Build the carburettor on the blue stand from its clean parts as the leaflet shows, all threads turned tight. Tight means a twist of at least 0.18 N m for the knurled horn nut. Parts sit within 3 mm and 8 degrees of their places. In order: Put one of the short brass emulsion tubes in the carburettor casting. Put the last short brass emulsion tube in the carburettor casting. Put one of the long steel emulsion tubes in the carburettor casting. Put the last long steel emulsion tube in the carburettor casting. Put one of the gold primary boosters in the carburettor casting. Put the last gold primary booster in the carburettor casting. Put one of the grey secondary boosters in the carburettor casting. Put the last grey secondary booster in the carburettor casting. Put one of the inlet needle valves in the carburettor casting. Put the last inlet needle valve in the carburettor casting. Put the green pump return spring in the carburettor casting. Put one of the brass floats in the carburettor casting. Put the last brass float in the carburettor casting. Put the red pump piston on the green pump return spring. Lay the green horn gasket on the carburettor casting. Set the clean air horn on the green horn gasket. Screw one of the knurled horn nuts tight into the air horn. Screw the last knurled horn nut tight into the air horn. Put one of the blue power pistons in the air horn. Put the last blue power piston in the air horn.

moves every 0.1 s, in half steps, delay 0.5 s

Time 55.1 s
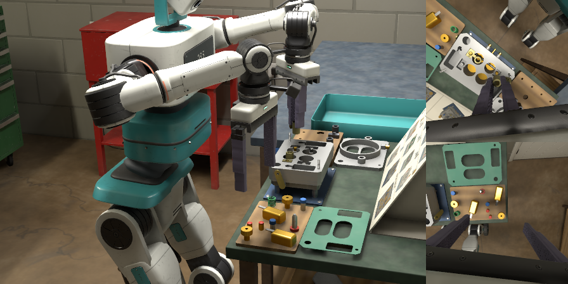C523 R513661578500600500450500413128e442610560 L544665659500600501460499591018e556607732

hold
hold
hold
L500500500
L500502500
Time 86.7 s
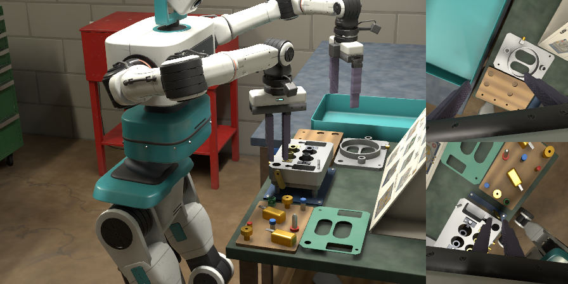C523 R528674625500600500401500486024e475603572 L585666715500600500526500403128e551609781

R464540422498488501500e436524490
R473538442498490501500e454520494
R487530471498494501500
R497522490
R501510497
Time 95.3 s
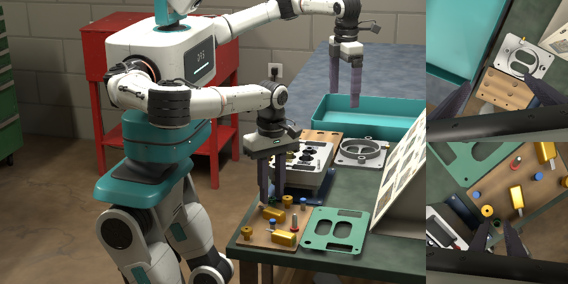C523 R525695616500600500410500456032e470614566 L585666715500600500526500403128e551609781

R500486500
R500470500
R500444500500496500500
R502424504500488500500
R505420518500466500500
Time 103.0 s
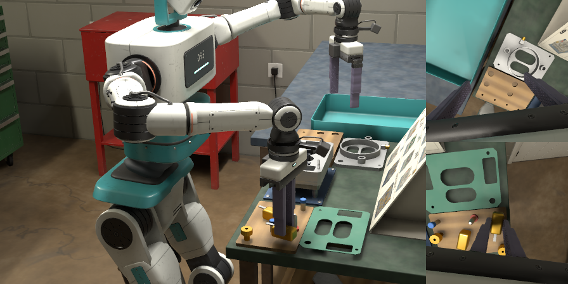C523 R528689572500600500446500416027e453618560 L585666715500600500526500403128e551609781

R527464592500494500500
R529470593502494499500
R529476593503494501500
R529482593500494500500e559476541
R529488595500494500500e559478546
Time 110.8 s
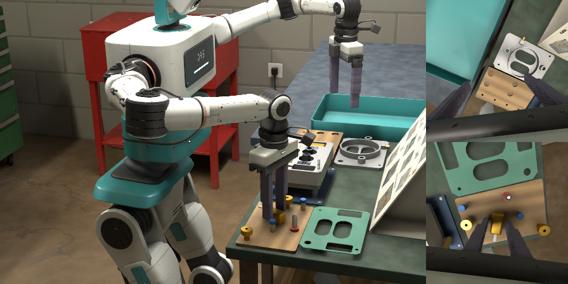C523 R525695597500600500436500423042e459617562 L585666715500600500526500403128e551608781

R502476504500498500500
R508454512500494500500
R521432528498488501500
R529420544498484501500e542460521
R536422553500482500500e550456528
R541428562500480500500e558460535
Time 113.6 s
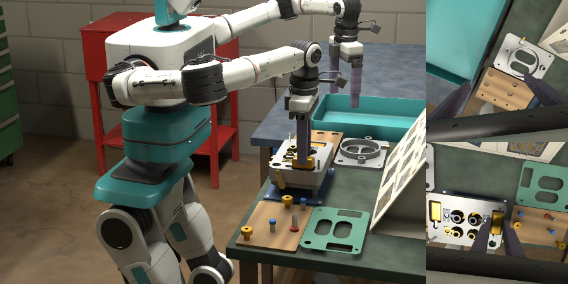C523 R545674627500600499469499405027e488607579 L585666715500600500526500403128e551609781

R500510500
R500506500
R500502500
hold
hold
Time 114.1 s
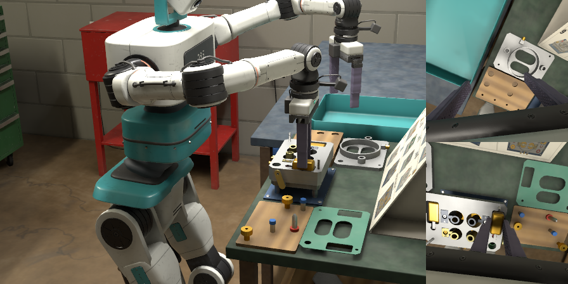C523 R545677627500600499469499405027e488608579 L585666715500600500526500403128e551609781

R500500500500500500510
R500500500500500500508
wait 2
R500496500
R500486496
R496478484500500500491e488486495
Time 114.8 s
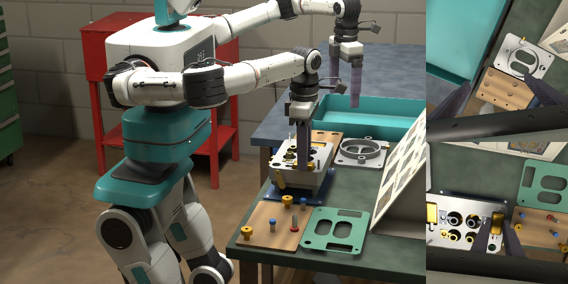C523 R545678627500600499468499405027e488609579 L585666715500600500526500403128e551609781

R489484452e468488478
R482494421
R478506404
R478516399501500502500
R479522401
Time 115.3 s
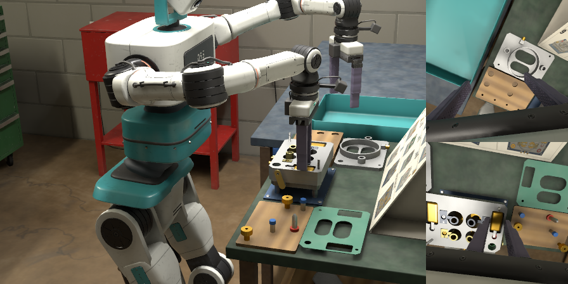C523 R545677627500600499469499405035e488608578 L585666715500600500526500403128e551609781

R478526404
R480532412
R483536428
R492532457
R498524483e495500498
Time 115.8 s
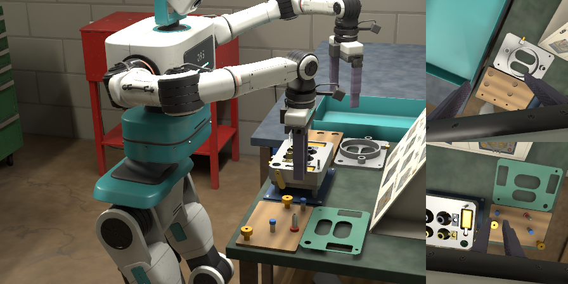C523 R540676606500600500469500405026e475610569 L585666715500600500526500403128e551609781

R498514496e500498500
hold
hold
hold
hold
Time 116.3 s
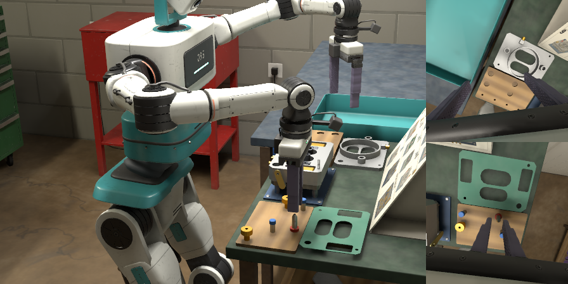C523 R535685585500600500469500405026e463616563 L585666715500600500526500403128e551609781

R501510502
R501522502
R500524500
R500520500
R500516500
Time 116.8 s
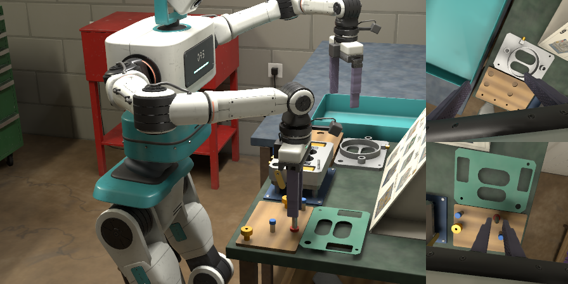C523 R535687584500600500468500405026e463615563 L585666715500600500526500403128e551608781

R500510500
R500504500
R500502500
R500500500500502500474
hold
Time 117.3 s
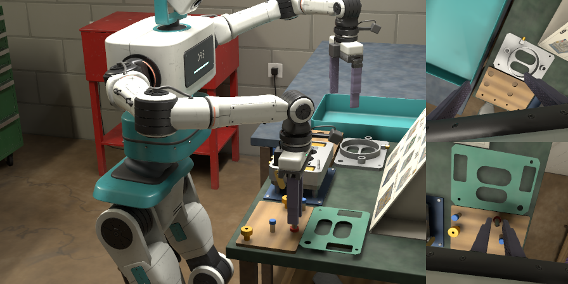C523 R535692585500600500468500405026e464617563 L585666715500600500526500403128e551608781

R500500500500500500500
hold
hold
hold
R500498500
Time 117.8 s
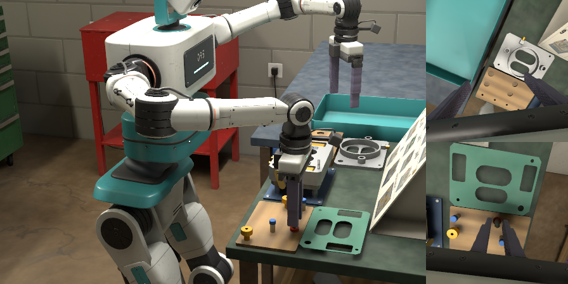C523 R535693585500600500468500405026e464618563 L585666715500600500526500403128e551608781

R499484503
R499468507
R497450529
R494436550
R491436570
R487448585e521468514
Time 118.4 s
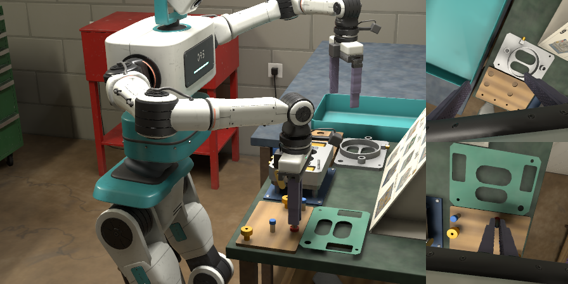C523 R535692585500600500468500405010e464618563 L585666715500600500526500403128e551608781

R487458592e528466519
R487464594
R488470596
R487478597
R486492590
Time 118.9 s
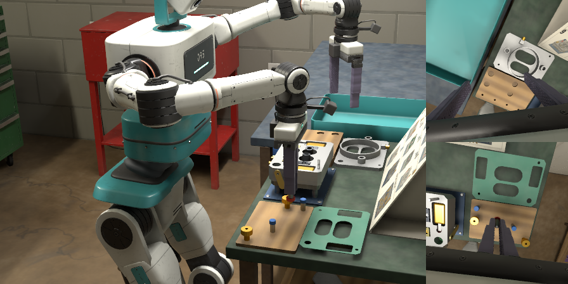C523 R534677598500600499468499405010e465613564 L585666715500600500526500403128e551608781

R488504578
R494514550
R498520523
hold
R500504500
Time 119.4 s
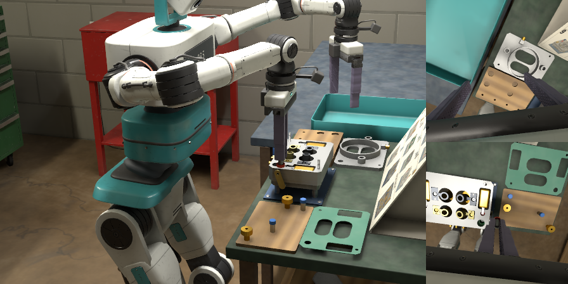C523 R530669624500600499468499405010e476605571 L585666715500600500526500403128e551609781

hold
hold
hold
Re498492501
hold
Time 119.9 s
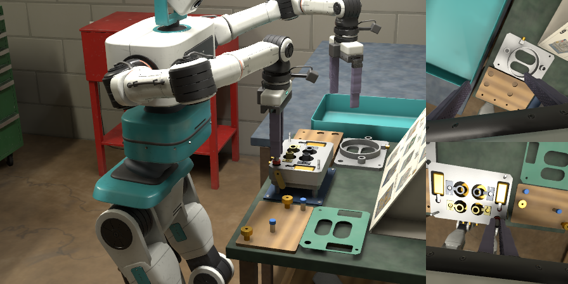C523 R529672633500600500468500405010e482605575 L585666715500600500526500403128e551609781

R500504500
R500510500
R500512500
R500510500
R500510500
R500512500
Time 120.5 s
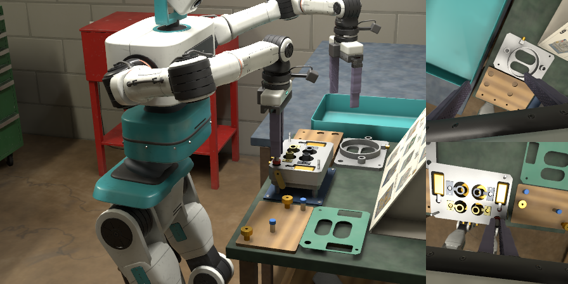C523 R529672633500600500468500405010e482604575 L585666715500600500526500403128e551609781

R500512500
R500510500
hold
hold
R500500500500500500510
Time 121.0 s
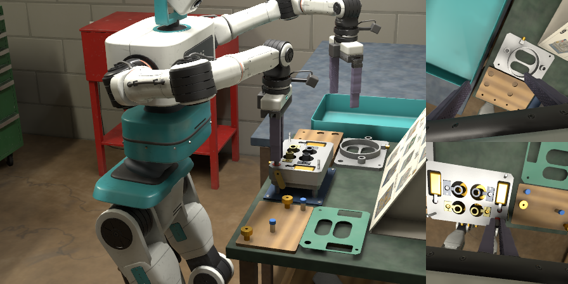C523 R529676633500600500468500405010e482605575 L585666715500600500526500403128e551609781

hold
hold
hold
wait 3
R500490500
R500472500
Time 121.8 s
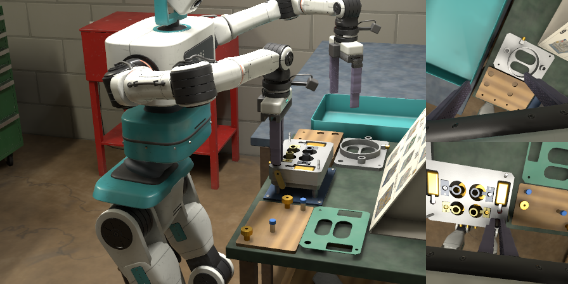C523 R529677633500600500468500405010e482606575 L585666715500600500526500403128e551609781

R505458493
R511452481500500500540
R525458460500500500540
R542470433500500500540
R551484415500500500540e487500491
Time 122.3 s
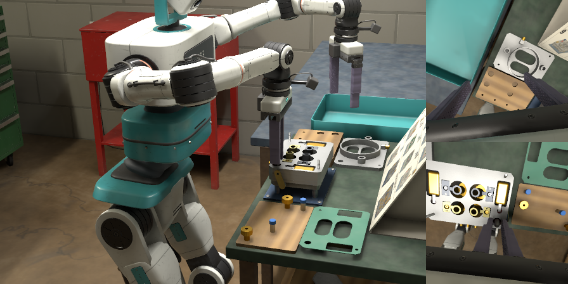C523 R529676633500600500468500405020e482606575 L585666715500600500526500403128e551609781

R556498411500500500540
R557512410499500498540
R556522411497500499540
R555534414497500499540
R552544417499500498528
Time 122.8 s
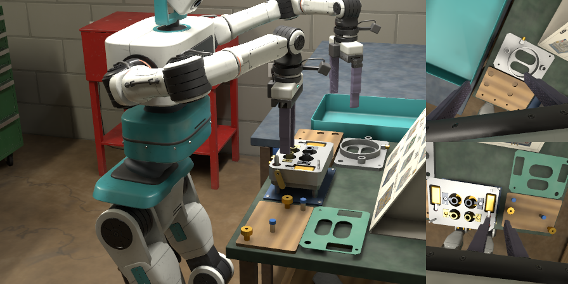C523 R536665622500600500468500405043e479603574 L585666715500600500526500403128e551609781

R548556424
R544568433
R534578449
R523584466
R513570482
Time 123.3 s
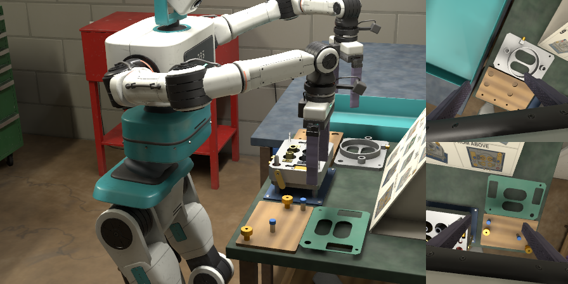C523 R551670597499600500468500405128e480608573 L585666715500600500526500403128e551609781

R506546495
R502524499
hold
R500502500
hold
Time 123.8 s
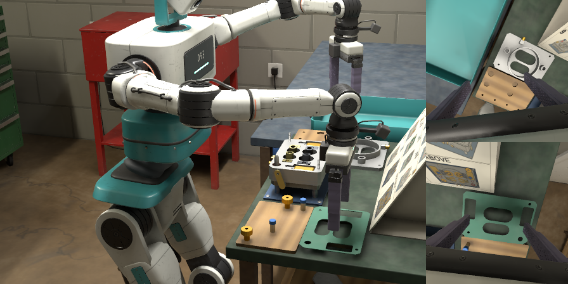C523 R560690582499600501468500405128e485618574 L585666715500600500526500403128e551609781

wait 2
R500502500
R499504503
R499504503
R500504500e501492502
R500508500e501494502
R500510500e503502501
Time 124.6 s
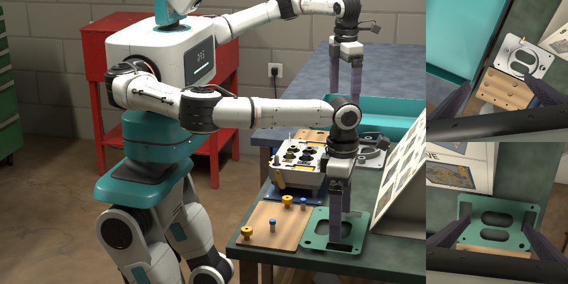C523 R560695582500600500468500405128e486621575 L585666715500600500526500403128e551609781

R500512500e503504501
Re500504500
hold
hold
R500500500
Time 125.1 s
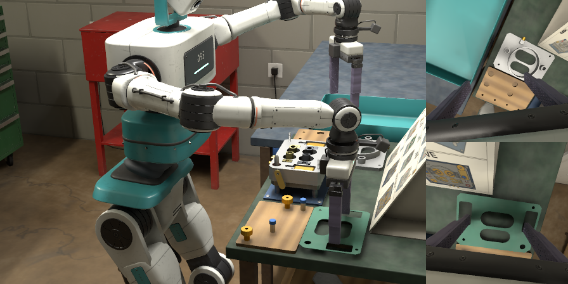C523 R560696582500600500468500405128e486620575 L585666715500600500526500403128e551609781

R500500500500500500490
hold
hold
hold
hold
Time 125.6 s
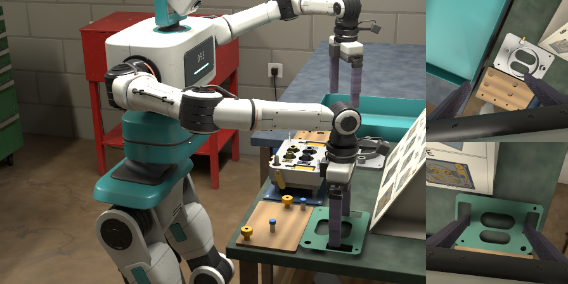C523 R560698582500600500468500405128e486621575 L585666715500600500526500403128e551609781

R500490500
R500474500500500500490
R497446504
R497424511
R496412522
R494412537
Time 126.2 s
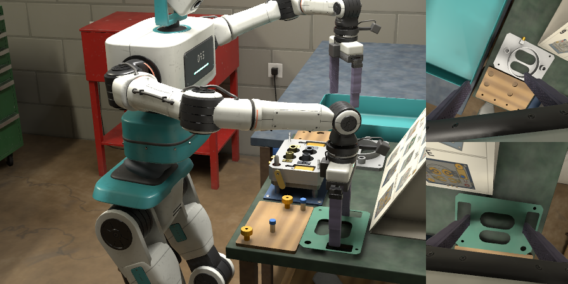C523 R560698582500600500468500405125e486621575 L585666715500600500526500403128e551609781

R491420552
R487432567
R485446580
R484458587
R483472590
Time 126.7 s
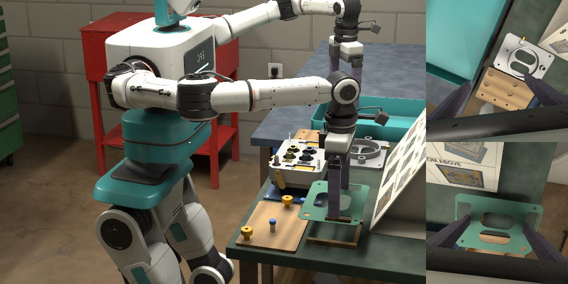C523 R559679586501600500468500405125e485614575 L585666715500600500526500403128e551609781

R482484592e517480520
R482496597e518482522
R482502597e525490528
R481512595e526494529
R482520592
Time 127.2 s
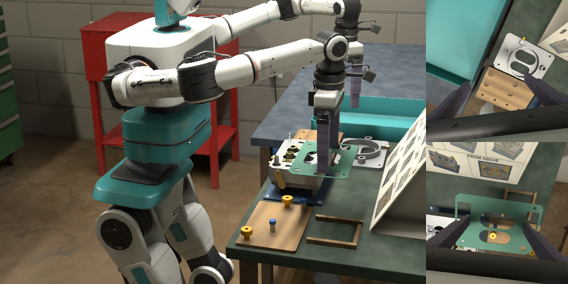C523 R556663607500600499468500405125e486605578 L585666715500600500526500403128e551609781

R484528582
R487532572
R491530545
R497526520
R498516505
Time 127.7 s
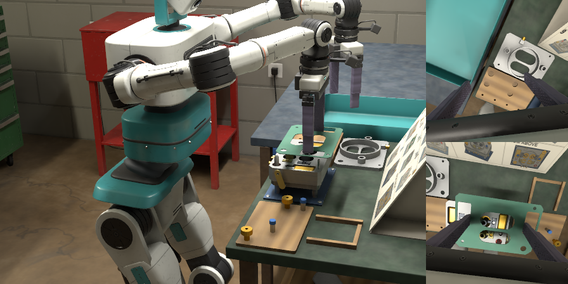C523 R551664633500600499468499405125e492601585 L585666715500600500526500403128e551609781

hold
R500500500
hold
hold
hold
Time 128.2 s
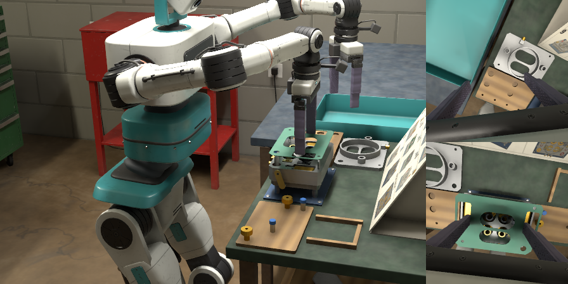C523 R549672647500600500468500405125e498603591 L585666715500600500526500403128e551609781

R500502500
R500504500
R500508500
R500510500
R500512500
R500512500
R500510500
R500510500
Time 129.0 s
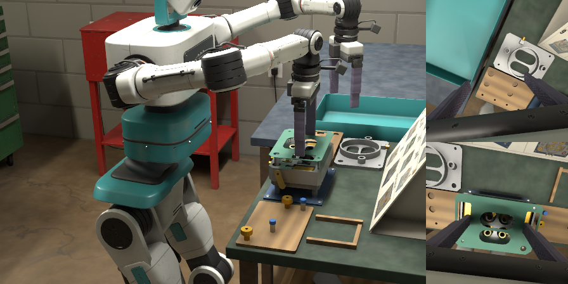C523 R549673647500600500468500405125e498604591 L585666715500600500526500403128e551609781

R500512500
R500512500
R500510500
R500510500
hold
